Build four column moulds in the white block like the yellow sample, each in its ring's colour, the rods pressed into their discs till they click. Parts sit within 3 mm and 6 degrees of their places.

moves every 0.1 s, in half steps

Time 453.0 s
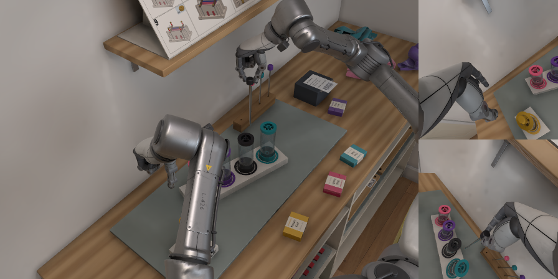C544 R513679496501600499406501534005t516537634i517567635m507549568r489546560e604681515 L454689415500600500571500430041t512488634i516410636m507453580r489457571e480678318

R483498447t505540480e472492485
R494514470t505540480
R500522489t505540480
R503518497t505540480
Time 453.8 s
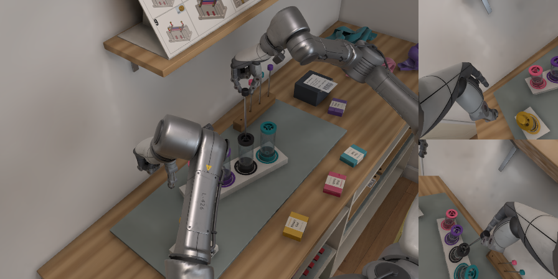C544 R510683488500600498406500534005t516537634i517567635m507549568r489546560e601681514 L454689415500600500571500430041t512488634i516410636m507453580r489457571e480678317

Rt505540480
Rt505540480
Rt505540480
R506498500t505540480
Rt505540480
R504498502t505540480
Rt505540480
Rt505539480
Rt504539480i508460478
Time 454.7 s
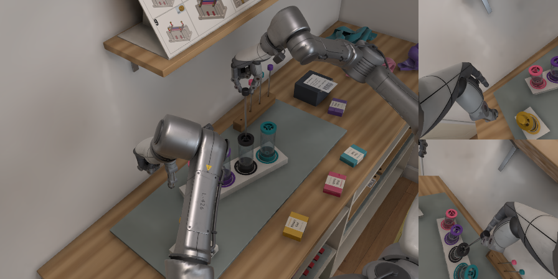C544 R510683488500600498406500534005t516537634i517567635m507549568r489546560e601681514 L454689415500600500571500430041t512488634i516410636m507453580r489457571e480678317

Rt504539480
Rt504539480
Rt505539480
Rt505539480
Rt505539480
R504500499t505539480
R504504499t505539480
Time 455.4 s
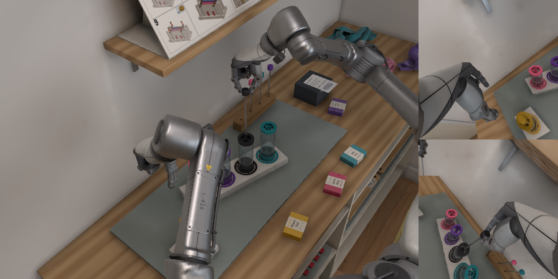C544 R510683488500600498406500534005t516537634i517567635m507549568r489546560e601682514 L454689415500600500571500430041t512488634i516410636m507453580r489457571e480678317

R506508500t505539480
R506510500t505539480
R503512500t505539480
R503512500t505539480
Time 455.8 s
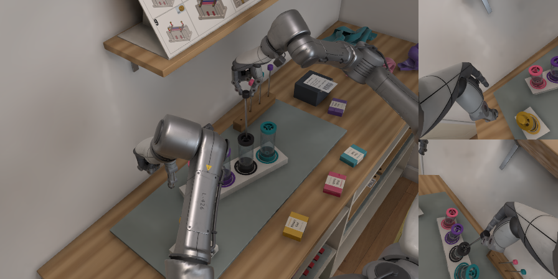C544 R510685488500600499406500534005t516537634i517567635m507549568r489546560e601683514 L454689415500600500571500430041t512488634i516410636m507453580r489457571e480678317

R503508500t505539480
Rt505539480
Rt505539480
Rt505539480
Rt505539480
R504506499t505539480
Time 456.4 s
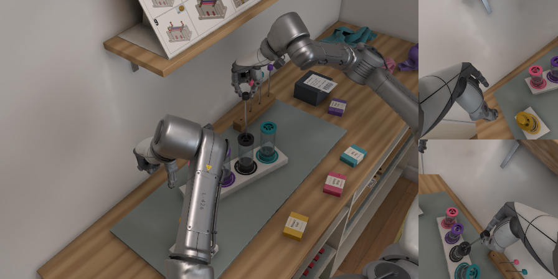C544 R510686488500600498406500534005t516537634i517567635m507549568r489546560e602684515 L454689415500600500571500430041t512488634i516410636m507453580r489457571e480678317

R504522499t505539480
R504540502t505539480
R504554502t505539480
R503564500t505539480
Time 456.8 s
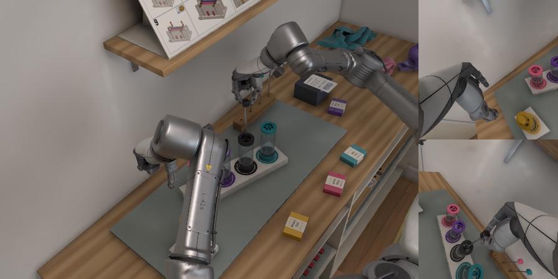C544 R510694488500600499406500534005t516537634i517567635m507549568r489546560e603689516 L454689415500600500571500430041t512488634i516410636m507453580r489457571e480678317

R503570500t505539480
R503568500t505539480
R504560499t505539480
R504548499t505539480
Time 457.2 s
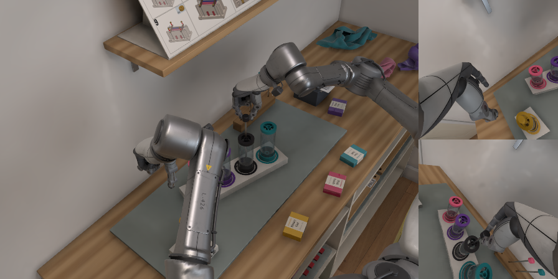C544 R510709488500600499406500534005t516537634i517567635m507549568r489546560e605699518 L454689415500600500571500430041t512488634i516410636m507453580r489457571e480678317

R504536499t505539480
R503528500t505539480
R503520500t505539480
R503518500t505539480
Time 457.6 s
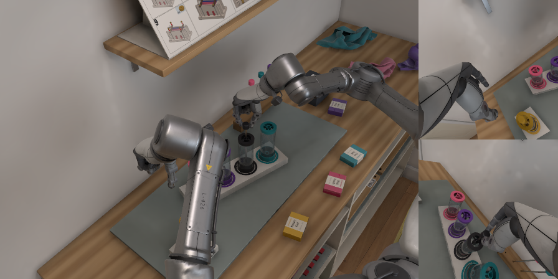C544 R510716488500600498406500534005t516537634i517567635m507549568r489546560e606704519 L454689415500600500571500430041t512488634i516410636m507453580r489457571e480678317

R503516500t505539480
R503516500t505539480
R503516500t505539480
R503516500t505539480
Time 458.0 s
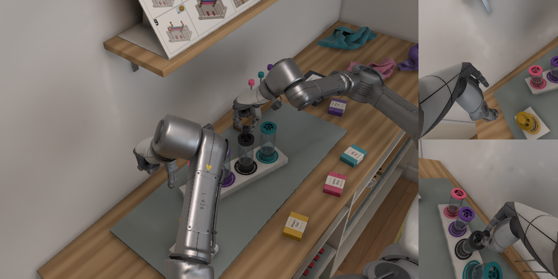C544 R510720488500600498406500534005t516537634i517567635m507549568r489546560e607706519 L454689415500600500571500430041t512488634i516410636m507453580r489457571e480678317

R504516499t505539481
R503520500t505539481
Rt505538481
Rt505539480
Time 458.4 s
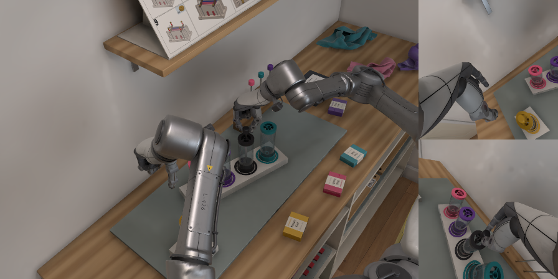C544 R510720488499600499406499534004t516537634i517567635m507549568r489546560e607707519 L454689415500600500571500430041t512488634i516410636m507453580r489457571e480678318

Rt505539480
Rt505539480
R503520500t505539480
R503526500t505538480
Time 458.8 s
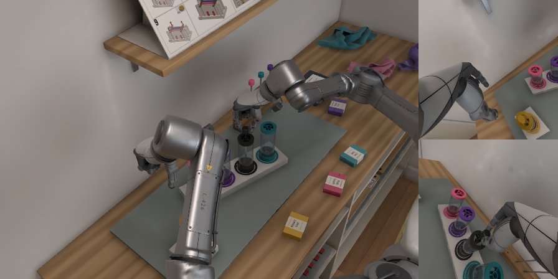C544 R510720488499600499406499534004t517538633i517568635m507549568r489546560e607707519 L454689415500600500571500430041t512488634i516410636m507453580r489457571e480678318

R504528502t505538480
Rt505538481
Rt505537481
Rt505537481
Rt505537481i508458479
R503518500t502522491i504475491
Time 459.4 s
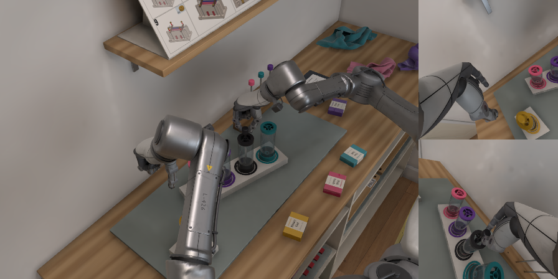C544 R510721488498600499406499534003t517539633i517569635m507549568r489546560e607707519 L454689415500600500571500430041t512488634i516410636m507453580r489457571e480678318

R503504500t500502500i500497500
R501496501t500500499i500501500
R503496500t500500499
Ri500501499
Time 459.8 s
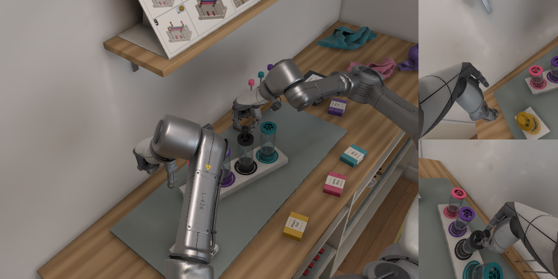C544 R510720488500600498406500534007t516536633i517571636m507549568r489546560e607706519 L454689416500600500571500430041t512488634i516410636m507453580r489457571e480678318

Rt500501500
R504488502t499497500i500504500
R501472501t498489501i500508500m500499505r500498505e497478500 Le498502504
R507464516t498488501m500498508
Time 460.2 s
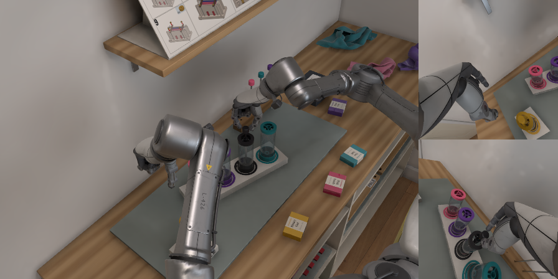C544 R510718488500600498406500534013t516532633i517575635m507548569r489546561e607704519 L454689415500600500571500430041t512488634i516410636m507453580r489457571e480678317

R515468544t499492501i500503500m500498508r500499506
R522476575i500499500m500500506r500499506
R525484595i500498500m500500505r500499506
R526488602m500500502
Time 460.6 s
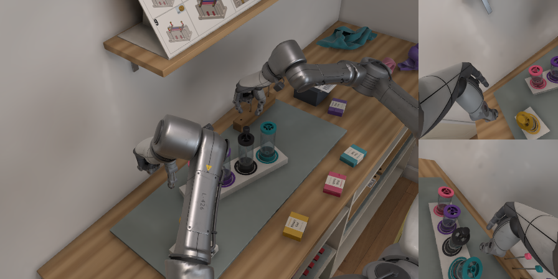C544 R514713502500600498406501534022t514524634i517578635m507547578r489544569e614701521 L454689415500600500571500430041t512488634i516410636m507453580r489457571e480678317

R527488604m500500502
R529488602
R529490602503502500500
R527490604
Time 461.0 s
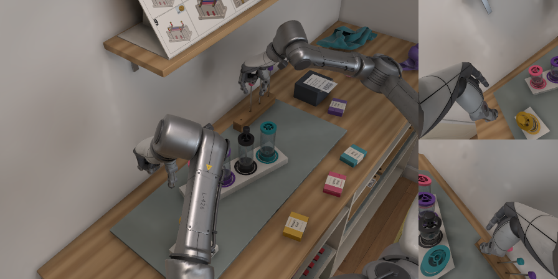C544 R519710525500600498406501534021t514524634i517577635m507547580r489544571e622700524 L454689415500600500571500430041t512488634i516410636m507453580r489457571e480678317

R527492604
R526496602
R526498602
R528502598503500500500
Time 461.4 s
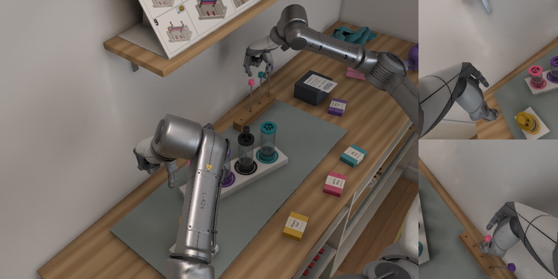C544 R524710548500600498406501534021t514524634i517577635m507547580r489544571e626699525 L454689415500600500571500430041t512488634i516410636m507453580r489457571e480678317

R525508592
R521518577
R516526560
R512530538
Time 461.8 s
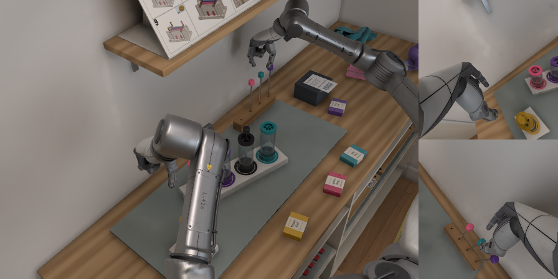C544 R529714566500600499406500534021t514524634i517577635m507547580r489544571e625699525 L454689415500600500571500430041t512488634i516410636m507453580r489457571e480678317

R505528517
R503522503
R503512497e503502500
Re497494500
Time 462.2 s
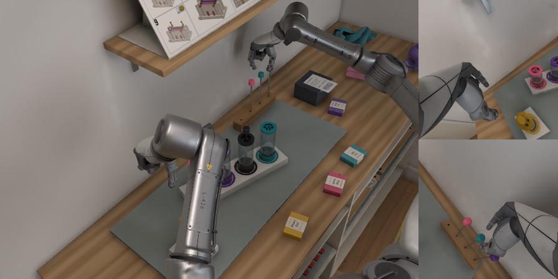C544 R529719568500600500406500534021t514524634i517577635m507547580r489544571e627701525 L454689416500600500571500430041t512488634i516410636m507453580r489457571e480678317

hold
hold
hold
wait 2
R500498497
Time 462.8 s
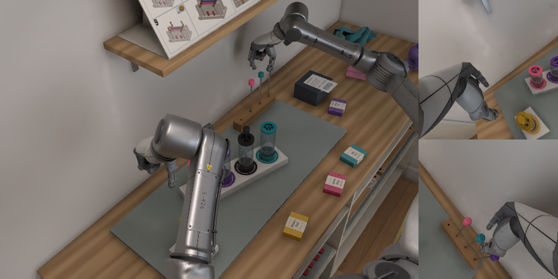C544 R529719568500600500406500534021t514524634i517577635m507547580r489544571e627701525 L454689415500600500571500430041t512488634i516410636m507453580r489457571e480678317

hold
R502498496
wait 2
R501498499
hold
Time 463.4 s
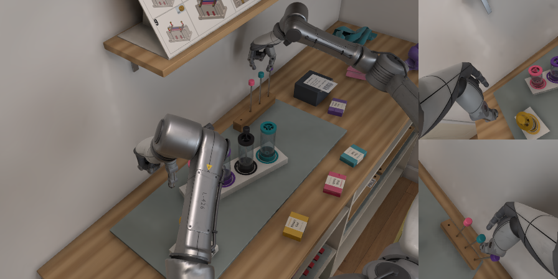C544 R529719568500600500406500534021t514524634i517577635m507547580r489544571e627701525 L454689415500600500571500430041t512488634i516410636m507453580r489457571e480678317

hold
hold
R501510499t501504500i500497500
R501522499t501506500i500496500
R501526499i500496500
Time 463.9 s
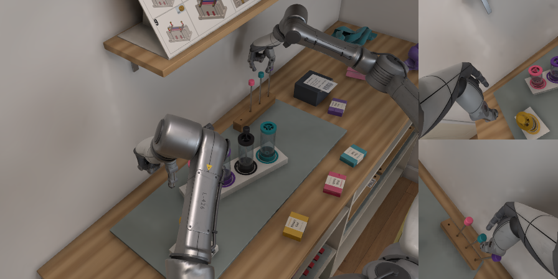C544 R529721568500600500406500534017t515528634i517575635m507547580r489544571e627702525 L454689415500600500571500430041t512488634i516410636m507453580r489457571e480678317

R503522497t501505500i500496500
R503514497t501504500i500496500
R501506499t501504500i500495500
Rt501504500i500495500
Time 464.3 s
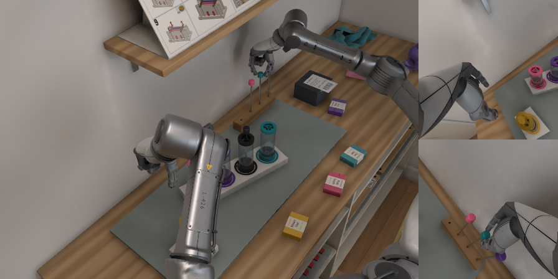C544 R529725568500600500406500534009t516533634i517570636m507547580r489544571e628704525 L454689415500600500571500430041t512488634i516410636m507453580r489457571e480678317

Rt501504500i500495500
Rt500506498i500493498
Rt502522492i503479492m500500497r500500498
Rt504535483i506466483r500500497
R503494497t505539480i508463480m500500496r500500497
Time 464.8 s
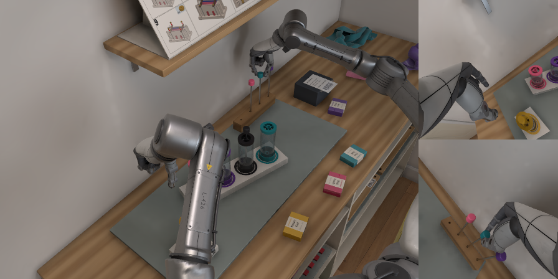C544 R529725568500600500406500534004t516536634i517567635m507547578r489544569e628704525 L454689415500600500571500430041t512488634i516410636m507453580r489457571e480678317

R503482497t505539481i508462480m500500497r500500497
R503466497t504538481i507462480m500500497r500500497
R503456497t505538481m500500497r500500497
R503454497t505538481m500500497r500501497
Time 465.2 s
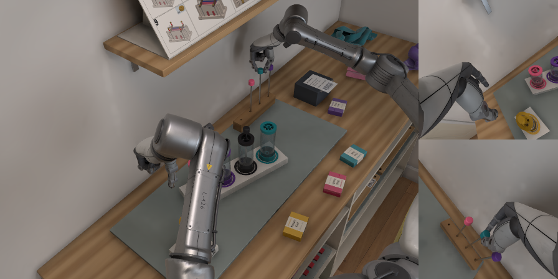C544 R529719568500600500406500534004t516537634i517567635m507547574r489544566e627701525 L454689416500600500571500430041t512488634i516410636m507453580r489457571e480678317

R501466499t504538481m500500497r500501497
R503476497t504538481m500500497r500501497
R513478488t504538481m500500497r500501497
R526472475t504538481m500501497
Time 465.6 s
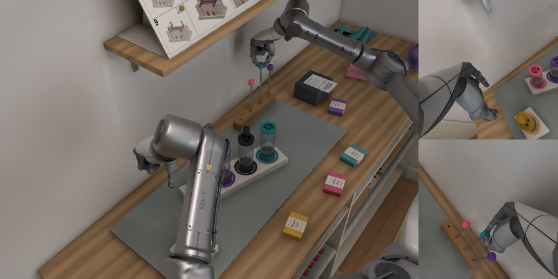C544 R530713567500600500406500534004t516537634i517567635m507547570r489545562e627698525 L454689416500600500571500430041t512488634i516410636m507453580r489457571e480678317

R543468461t504538481r500501499
R555466450t504538481r500501499
R557462435t504538481m500501499
R551460420t504538481
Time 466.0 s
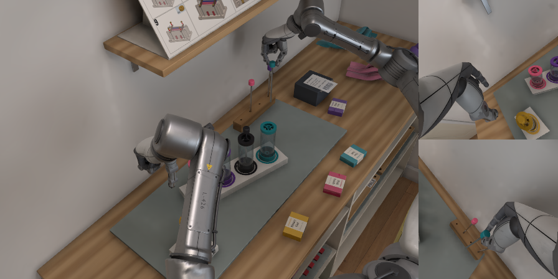C544 R540706557500600501406500534005t516537634i517567635m507548568r489546560e639697526 L454689415500600500571500430041t512488634i516410636m507453580r489457571e480678317

R537460412t504538481e537482501
R523462406t504538481e521480499
R510464410t504538481e501480499
R502468415t504538481e490484498
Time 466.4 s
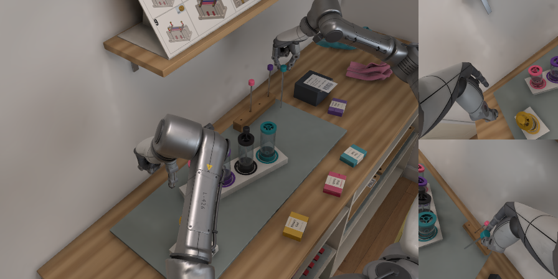C544 R545699538500600501406500534005t516537634i517567635m507549567r489546560e646694526 L454689415500600500571500430041t512488634i516410636m507453580r489457571e480678317

R497470428t504538481
R497478442t504538481
R498482458t504538481
R499488470t504538481
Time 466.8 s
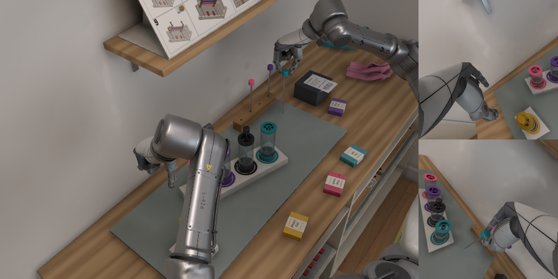C544 R545694525500600500406500534005t516537634i517567635m507549567r489546560e643691526 L454689415500600500571500430041t512488634i516410636m507453580r489457571e480678317

R499492484t504538481
Rt504538481
Rt504538481
Rt504538481
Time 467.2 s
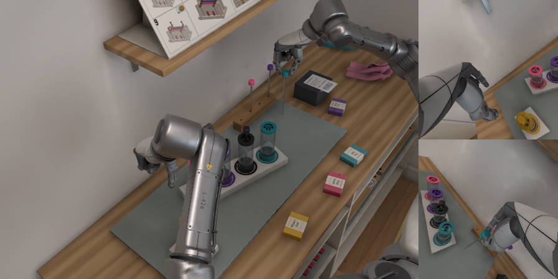C544 R544693523500600500406500534005t516537634i517567635m507549567r489546560e643690526 L454689416500600500571500430041t512488634i516410636m507453580r489457571e480678317

R502496496t504538481
R493488484t504538481
R485480470t504538481
R474470456t503538481
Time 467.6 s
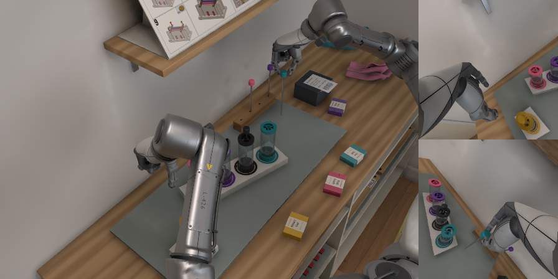C544 R542690519500600500406500534005t516537634i517567635m507549567r489546560e640689526 L454689416500600500571500430041t512488634i516410636m507453580r489457571e480678317

R466460444t503538481
R462458437499500501500t503538481
R463460436t503538481
R469468441t503538481
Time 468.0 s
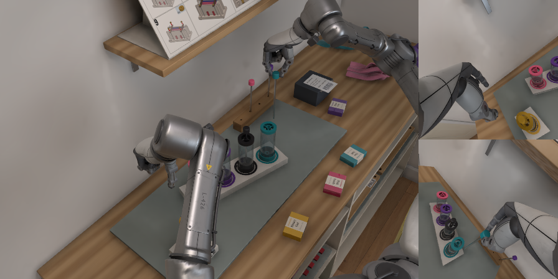C544 R533682506500600499406500534005t516537634i517567635m507549567r489546560e628683523 L454689415500600500571500430041t512488634i516410636m507453580r489457571e480678317

R473478451500500503500t503538481
R484494469t503538481
R493508484t503538481
R500510494t503538481
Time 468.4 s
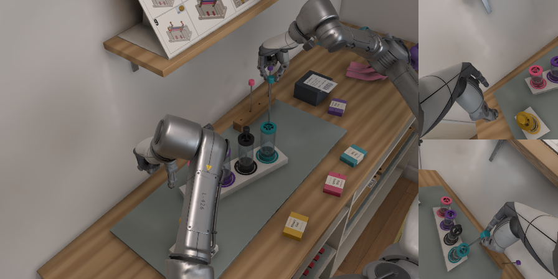C544 R530682500499600499406499534005t516537634i517567635m507549567r489546560e622682522 L454689415500600500571500430041t512488634i516410636m507453580r489457571e480678317

R501506499t503538481
Rt503538481
Rt503538481
Rt503538481
Rt503538481
Rt503538481
Rt503538481
R506498500t503538481
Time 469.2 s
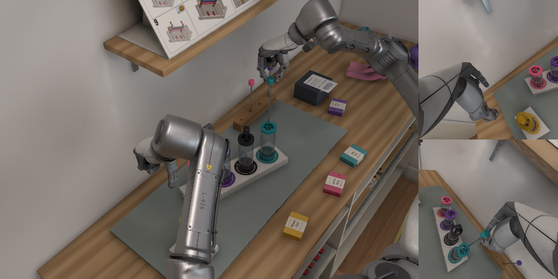C544 R530683500499600499406499534005t516537634i517567635m507549567r489546560e622682522 L454689415500600500571500430041t512488634i516410636m507453580r489457571e480678317

Rt503538481
Rt503538481
Rt503538481
Rt503538481
Rt503538481
Rt503538481
Rt503538481
Rt503538481
Rt503538481
Rt502538481
R503502500t502538481
R503506500t502538481
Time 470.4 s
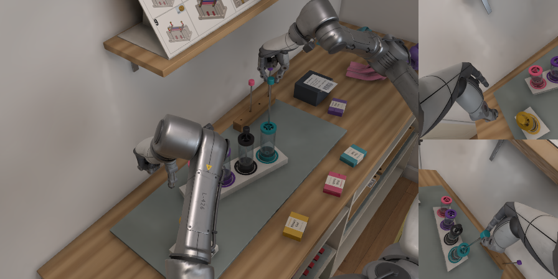C544 R530683500499600499406499534005t516537634i517567635m507549567r489546560e622683522 L454689415500600500571500430041t512488634i516410636m507453580r489457571e480678317

R503508500t502538481
R501510499t502538481i507462479
R503512497t502538481
R504510499t502538481
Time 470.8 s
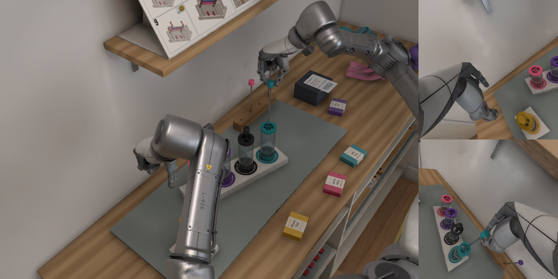C544 R530686500499600499406499534005t516537634i518567635m507549567r489546560e623684522 L454689415500600500571500430041t512488634i516410636m507453580r489457571e480678317

R503508500t502538481
Rt502538481
Rt502538481
Rt502538481
Rt502538481
R504504499t502538481
